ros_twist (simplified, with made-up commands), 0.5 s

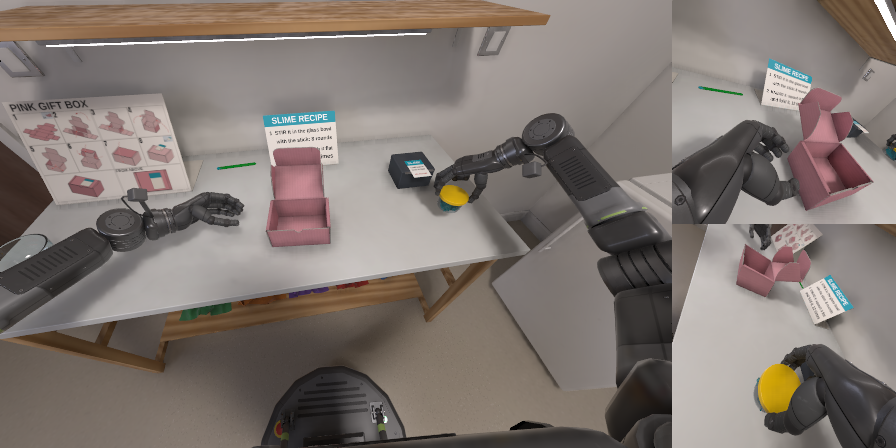R 560 -379 902, 0 0 -100, 50 87 0, 72, tips 15 6 125, 24 92 125, 6 94 125, -10 42 56, -22 42 51. L 530 229 895, 0 -89 -46, -100 0 0, 40, tips 15 -19 125, 21 -74 125, 4 -75 125, -13 -75 121, -28 -77 109. Base. Head -4 45. Camera 112 -6 1334, 64 -5 -77, -7 -100 1

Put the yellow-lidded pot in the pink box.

right_twist: {linear: {x: -0.003, y: 0.029, z: 0.015}, angular: {x: 0.00, y: 0.00, z: 0.00}}
right_gripper: {position: 0.058}
right_thumb: {thumb_x: 0.000, thumb_y: 0.000, thumb_z: 0.000}
right_index: {index_x: 0.000, index_y: 0.000, index_z: 0.000}
right_middle: {middle_x: 0.000, middle_y: 0.000, middle_z: 0.000}
right_ring: {ring_x: 0.000, ring_y: 0.000, ring_z: 0.000}
right_little: {little_x: 0.000, little_y: 0.000, little_z: 0.000}
left_twist: {linear: {x: -0.001, y: 0.000, z: 0.000}, angular: {x: 0.00, y: 0.00, z: 0.00}}
left_gripper: {position: 0.040}
left_thumb: {thumb_x: 0.000, thumb_y: 0.000, thumb_z: 0.000}
left_index: {index_x: 0.000, index_y: 0.000, index_z: 0.000}
left_middle: {middle_x: 0.000, middle_y: 0.000, middle_z: 0.000}
left_ring: {ring_x: 0.000, ring_y: 0.000, ring_z: 0.000}
left_little: {little_x: 0.000, little_y: 0.000, little_z: 0.000}
cmd_vel: {linear: {x: 0.000, y: 0.000}, angular: {z: 0.000}}
head: {pan: 0.00, tilt: 0.00}
